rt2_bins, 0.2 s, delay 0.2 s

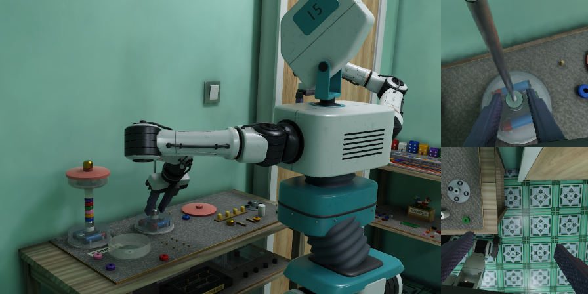R 420 -320 317, 0 0 -100, 0 -100 0, 128. L 490 316 74, 57 1 -82, 3 -100 0, 40. Base. Camera -855 1059 621, 78 -58 -21, -59 -81 3

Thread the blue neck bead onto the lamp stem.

0 128 128 128 128 128 128 0 109 137 142 128 133 158 136 128 128 128
